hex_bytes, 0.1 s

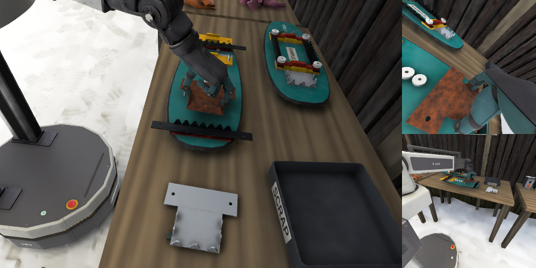R 56 398 499, -1 100 0, 98 1 -18, 80, tips 15 0 123, 23 99 120, 7 92 123, -8 28 68, -17 30 59. Base. Camera 1338, 8 73 68, 99 -10 0

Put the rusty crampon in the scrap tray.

8008008008008008004B1800800800800800800800800800800800800800800800800800800
